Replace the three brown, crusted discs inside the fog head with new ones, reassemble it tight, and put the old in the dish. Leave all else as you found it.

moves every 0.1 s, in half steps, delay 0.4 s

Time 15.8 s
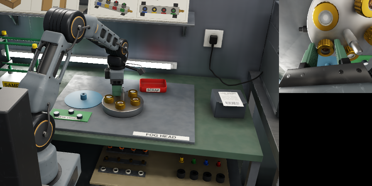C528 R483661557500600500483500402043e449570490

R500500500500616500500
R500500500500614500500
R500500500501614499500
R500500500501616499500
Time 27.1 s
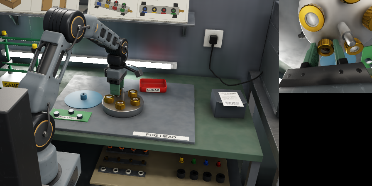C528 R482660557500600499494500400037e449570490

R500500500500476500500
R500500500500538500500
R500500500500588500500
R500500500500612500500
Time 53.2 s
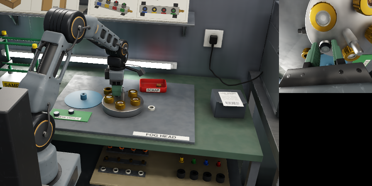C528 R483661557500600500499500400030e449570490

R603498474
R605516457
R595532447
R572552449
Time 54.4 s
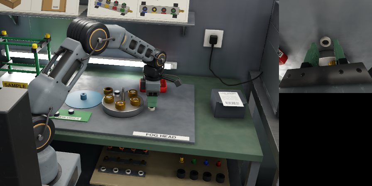C528 R518666542500600500499500400036e466577487

R500516500
R500520500
R500518500
R500512500
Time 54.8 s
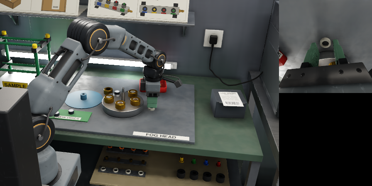C528 R518666542500600500499500400036e466577487

R500508500
hold
hold
R500500500500500500485
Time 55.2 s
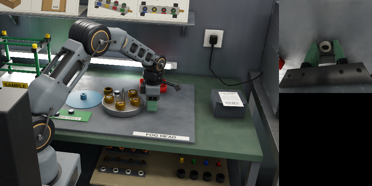C528 R518670542500600500499500400036e467579488

hold
hold
hold
hold
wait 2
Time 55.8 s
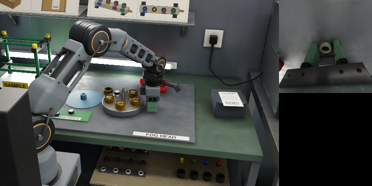C528 R518671542500600500499500400036e467579488

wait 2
R500484500
R497464503
R484442515
R468430530
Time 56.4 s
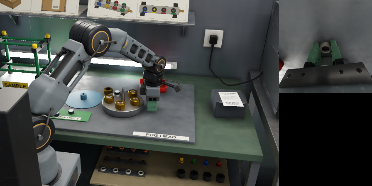C528 R518671542500600500499500400026e467579488

R443444546
R422468552
R407488548
R400496537
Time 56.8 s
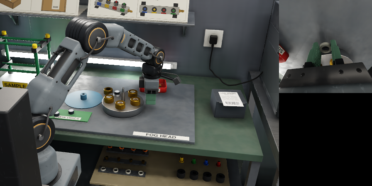C528 R515659545500600500499500400026e463575487

R408500523
R420500512
R446504503
R473508500
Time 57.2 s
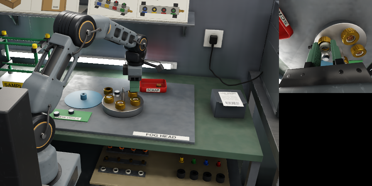C528 R495655555500600500499500400026e454571489

R492508501
hold
hold
hold
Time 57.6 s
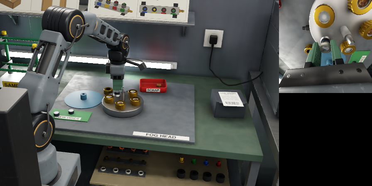C528 R483656557500600500499500400026e448569488

R500508500
R500514500
R500516500
R500512500
R500510500
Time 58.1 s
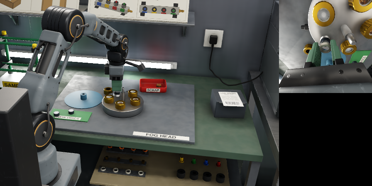C528 R482657557500600500499500400026e448569489

R500508500
hold
R499504501
hold
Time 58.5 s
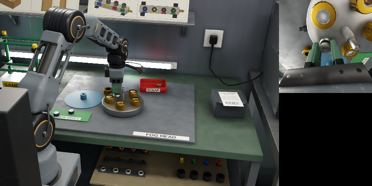C528 R483659557500600500499500400026e449570490

R500504500
hold
hold
R500500500
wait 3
R500500500500500500510
hold
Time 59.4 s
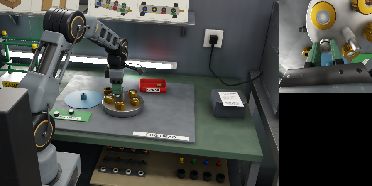C528 R482660557500600500499500400026e449570490

hold
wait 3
R500496500
R500484500
R499470501500498500500
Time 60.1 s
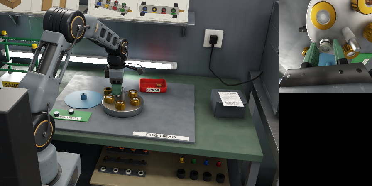C528 R482660557500600500499500400036e449570490

R497466503500496500500
R492474512500482500510
R482490529500452500500
R471510551500424500500
R460532566500406500500
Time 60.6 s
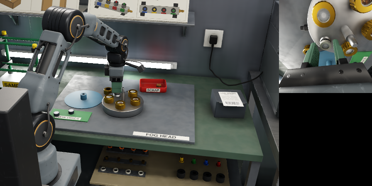C528 R482655557500600500500500400036e448568488

R461542565500408500500
R472538547500432500500
R485526526500460500500
R494512510500482500500
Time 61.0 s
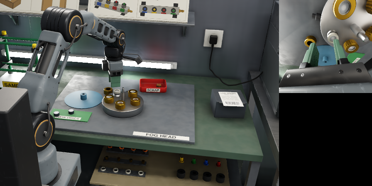C528 R477655565500600500541500409047e446573495

R499504501
hold
hold
R500510500
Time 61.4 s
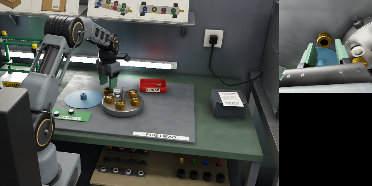C528 R472662574500600499577500436046e446578501

R500522500
R500526500
R500524500
R500518500
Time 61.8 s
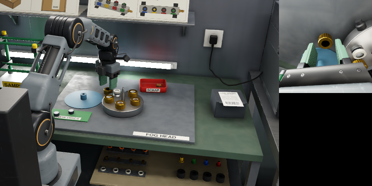C528 R472662574500600500577500436046e446579501

R500512500
R500506500
hold
hold
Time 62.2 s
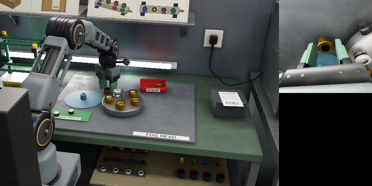C528 R472668574500600499577500436046e446580502

R500500500500500500479
hold
hold
hold
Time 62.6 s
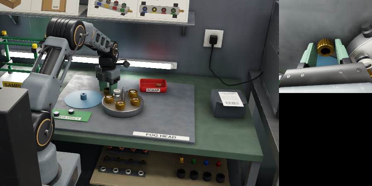C528 R472669574500600499577500436046e446581503

hold
hold
hold
hold
R501484499
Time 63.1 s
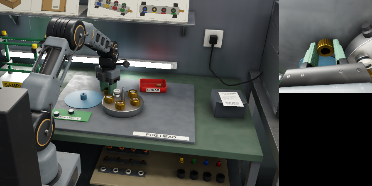C528 R472669574500600499577500436037e446581503

R504464496
R512442481
R523430462500502500500
R537444440500506500500
R542468428500506500500
R535490440
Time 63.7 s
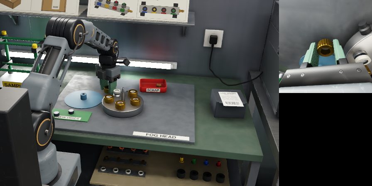C528 R472664573500600500577500436037e446577499

R523504462500502500500
R512508484
hold
hold
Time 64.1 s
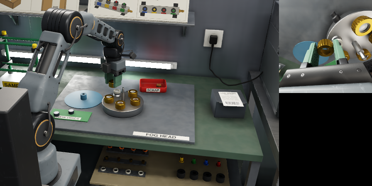C528 R480654560500600500575500434037e447569489

R500500500
R500504500
R500508500
R500510500
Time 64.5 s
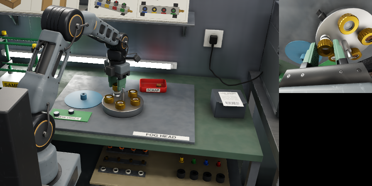C528 R482655557500600500574500433037e448568488

R500512500
R500512500
R500510500
R500510500
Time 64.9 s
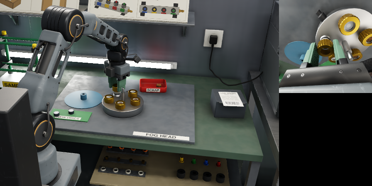C528 R483656557500600500574500433037e448569489

R500510500
R500510500
R500508500
hold
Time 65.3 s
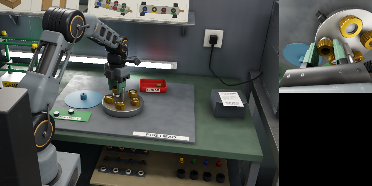C528 R483659557500600500574500433037e448569489

R500500500
hold
hold
hold
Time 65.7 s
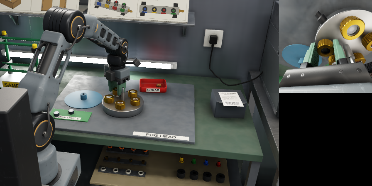C528 R482660557500600500574500433037e449570490

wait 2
R500502500500504500500
R500502500500508500500
R500502500500518500500
R500502500500532500500
R500502500500566500500
R500502500500598500500
R500502500500610500500
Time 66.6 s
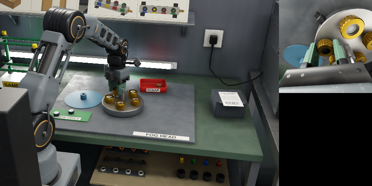C528 R482660557500600500569500428037e449570490

R500502500500612500500
R500502500500614500500
R500502500501612501500
R500502500501614501500
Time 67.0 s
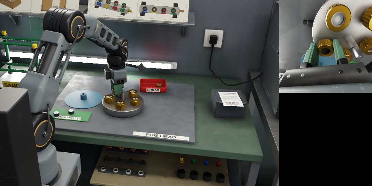C528 R483660557500600500513500401037e449570490

R500502500500614500500
R500502500500612500500
R500502500501612499500
R500502500501612499500
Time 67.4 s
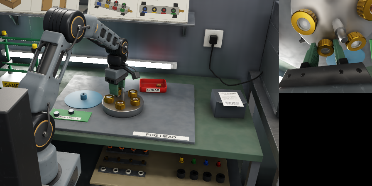C528 R482660557500600500433500425037e449570490

R500502500500614500500
R500502500500614500500
R500504500501612499500
R500504500500612500500
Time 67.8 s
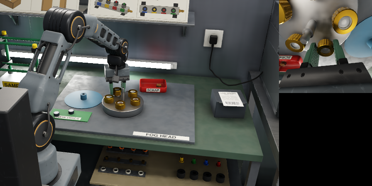C528 R482660557500600500400500501037e449570490

R500504500500612500500
R500504500500612500500
R500504500500612500500
R500504500500614500500
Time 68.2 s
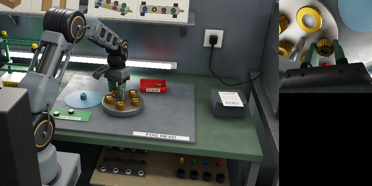C528 R482660557500600500435500576037e449570490

R500504500501614501500
R500504500500612500500
R500502500500612500500
R500502500501614499500
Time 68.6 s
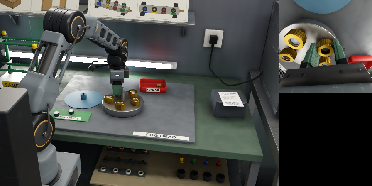C528 R482660557500600500515500599037e449570490

R500504500501614499500
R500502500501612499500
R500504500501606499510
R500504500501572499506
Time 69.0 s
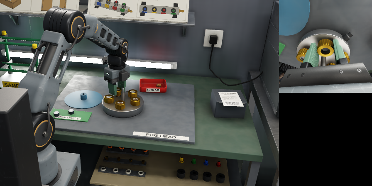C528 R482660557500600500585500553037e449570490

R500504500500524500500
R500502500500462500500
R500500500501410499500
R500498500501388499500
